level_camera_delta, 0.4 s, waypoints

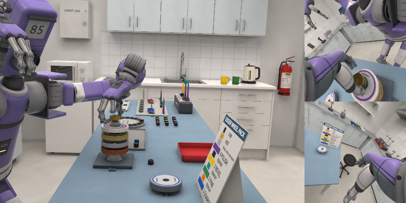R -334 64 779, 0 100 0, 88 0 -48, 96, tips 15 -12 123, 21 106 124, 4 106 125, -13 107 122. L -139 254 1128, 0 100 0, 62 0 78, 67, tips 17 -3 124, 23 -86 125, 7 -86 125, -10 -40 66. Base. Camera 427, 1 17 99, 100 -3 0

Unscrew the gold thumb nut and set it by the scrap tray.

R500500500 L510498513500500500489t499499500i500512500m500512500r500500500 B500500500
